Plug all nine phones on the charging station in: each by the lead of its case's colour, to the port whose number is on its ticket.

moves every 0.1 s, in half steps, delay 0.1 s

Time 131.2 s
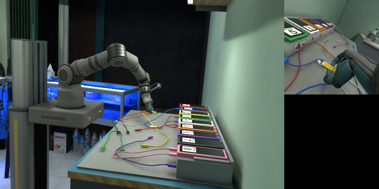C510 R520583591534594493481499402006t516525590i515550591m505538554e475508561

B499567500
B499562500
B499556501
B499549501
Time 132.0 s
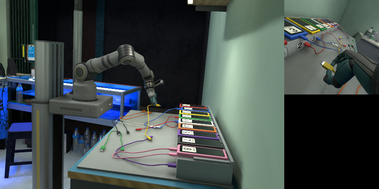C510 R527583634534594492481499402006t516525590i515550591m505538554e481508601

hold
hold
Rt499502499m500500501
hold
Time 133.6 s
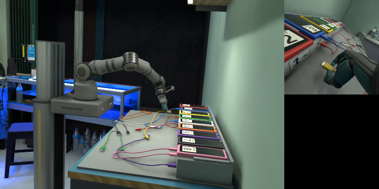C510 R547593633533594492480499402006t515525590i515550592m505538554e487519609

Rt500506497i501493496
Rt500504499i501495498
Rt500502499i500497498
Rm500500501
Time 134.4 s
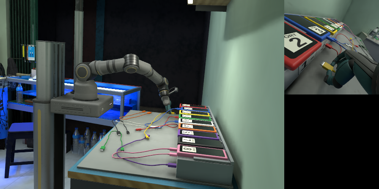C510 R550594632533594492480499402006t515525590i515550591m505538554e487521610

R532498493
R528500493501498502500
R520500495
R513498496500498500500
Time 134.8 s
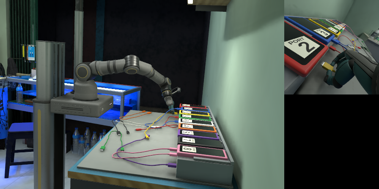C510 R556594631533594493482499402006t515525590i515550591m505538554e488523612

R512498497
hold
R505500497
hold
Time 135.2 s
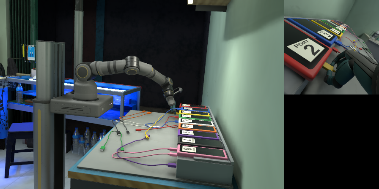C510 R557594631533594493483499401006t514525590i515550591m505538554e488523613

Rt501503499m500500501
Rt502504499i501495498m501500500
Ri501494497m500500499
Rt501506498i501493497
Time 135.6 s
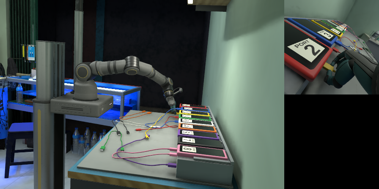C510 R557594631533594493483499401006t515525590i516550591m506538554e488523613

Rt502510496i502490495
R502498499500502500500t502517492i503484490m500500501
R504498498498504501500t503521488i504480486
R505500497498508501500i503480485m501500500
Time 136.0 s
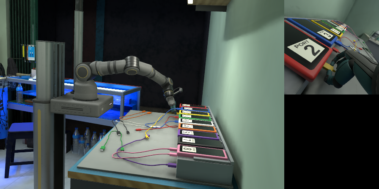C510 R558594631533594492482498402005t514526590i516550592m505538554e488523613

R507500497500512500500t504522487i504479485m500500499
R510498498502516499500
R512498497502518499500
R513498496504518498500
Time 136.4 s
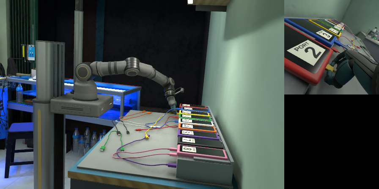C510 R558594631532594490474499403005t513526591i515550592m505538553e489526616

R513500494504516498500
R511500495
R507500497502506499500
hold
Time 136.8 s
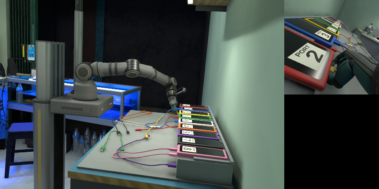C510 R559594631532594489467500406005t512526590i515550593m505538553e489527619

hold
hold
hold
hold
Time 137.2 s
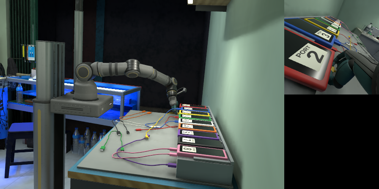C510 R560594631532594489467500406005t513526591i515550593m505538553e489528619

hold
hold
hold
hold
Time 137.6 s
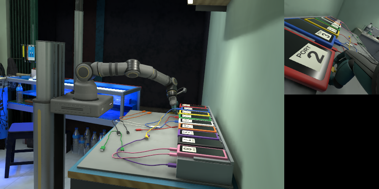C510 R560594631532594489467500406005t513526591i515550593m505538553e489528619

R500500496t504514493i502486491
R498500496t501503499i501497499
R496500497498496496500t499499500i499501500
R493500499498492492500t500498500i499502500
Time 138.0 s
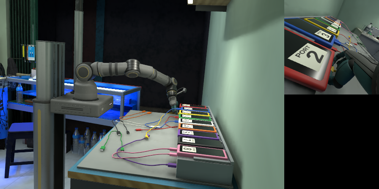C510 R559594631533594489467500406006t512526591i516550593m505538553e489527618

R487502500496486487500t500497500i499502500e494482463
R481502502495480480500t500497500i499503500e492472460
R479504503494478478500t500496500i499505499m500499503e488468461
R479504503494480478500t501499500m500499506e488468470
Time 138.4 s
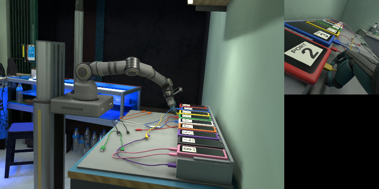C510 R557594631544589490478500403011t513522591i515554593m505537554e488523612

R485502501498486486500m500499506e492480479
Rm500500505e497492488
Rt501501500m500500504
Ri500499500
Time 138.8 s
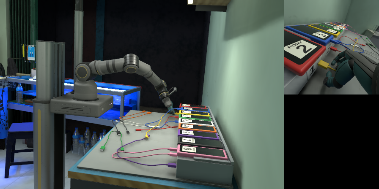C510 R556594631550586492484500401012t514522591i515557592m505536561e487520609

hold
hold
hold
hold
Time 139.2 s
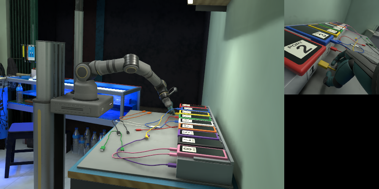C510 R556594631550586492484500401011t514522591i515556592m505536562e487520609

hold
hold
Rt500503500i500496500
R502500499498500501500t500505500i500495500
Ri500495500
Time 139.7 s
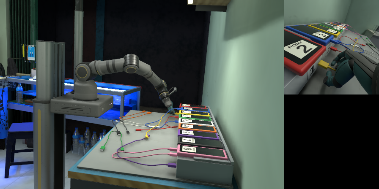C510 R556594631550586492484500401007t514525591i515553592m505536562e487520609

Ri501495500
R504500498i501495500
R505500497t501502500i501495500
R507500497503502501500t500502500i500495500
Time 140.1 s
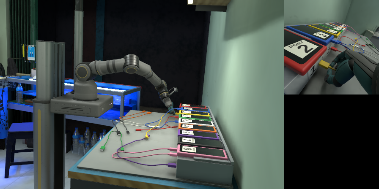C510 R556595631549587491484499401001t514528591i516547592m505536562e487521610

R510498498504504500500t500503500i500495499
R512500497506508499500t500504500
R514500498505510497500t500501499
R515500499505512497500t501506496i501493496m500500499
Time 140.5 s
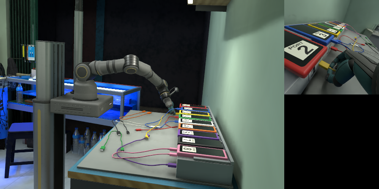C510 R557595631549587492480502402000t514530591i516546592m505536562e488522610

R517500499506512499500t502510494i503489493m500500497
R521500497508512498500t502511494i503488493
R521500499508510498500m500500497
R521500499m500500497
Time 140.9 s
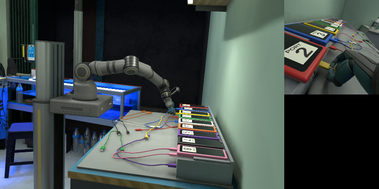C510 R557595631549587492473506404000t514533589i516545591m505536559e488523611

R521500497502504499500
R521500497t502508496m500500497
hold
hold
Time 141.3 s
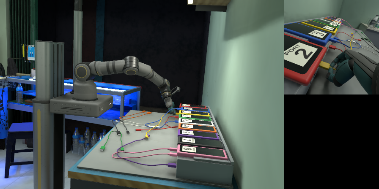C510 R557595631548587491471507405000t514533589i516546591m506537555e488524612

R511500499m500500498
R502500499t501504498i501493497m500500501
R500500500t501495501i500504499m500500504
R496498502t500489502i498511501m500500508
R484486503t500488503i498513501
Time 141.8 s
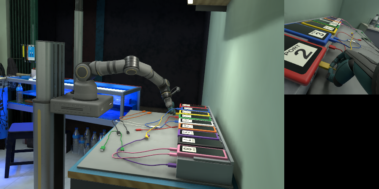C510 R557595631549587492471507405000t514531589i516548591m506536557e488523611

R466470503500502500500t501488503
R455444493500512500500t500496500i499503500
R450424479498526501500
R454420451495548503500i500499500
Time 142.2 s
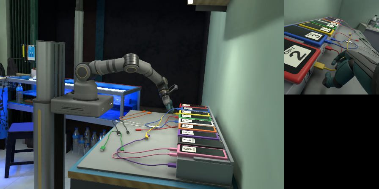C510 R551589631549587490468507406015t514520591i514558592m506536562e486516608

R456430426494564505500t500501499e485458501
R454456403492576506500e485460505
R451474388492578506500e485466501
R449490383493580508500e489482492
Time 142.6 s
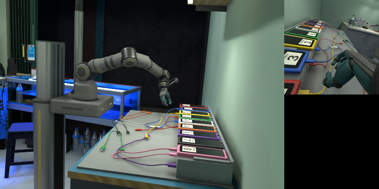C510 R543578618539587470435503424014t514521590i514558592m506536562e483509607

R449496378494580507500e493492486
R448498381495580509500e496502478
R448498381495578509500e497508475
R450498386497572508500e499514470
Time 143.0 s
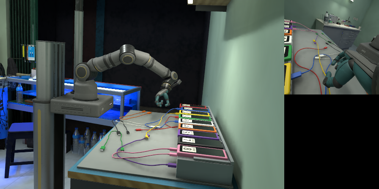C510 R533577596516587453407497463013t514521590i514558592m506536562e482508604

R454500394499560507500e494514465
R461500408500540504500
R467500425499522503500
R479498452
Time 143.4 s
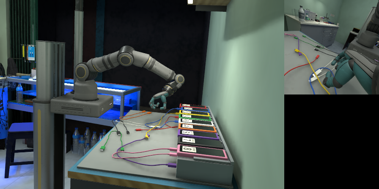C510 R524577578496587450400493497013t514521590i514558592m506536562e480510598

R490498478
hold
hold
hold
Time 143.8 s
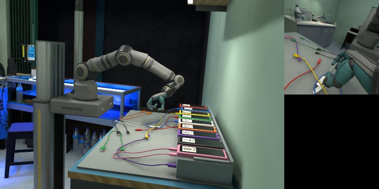C510 R522577574495586450400493499013t514521590i514558592m506536562e479509596

B500496500
B500485500
B500469500
B500455500
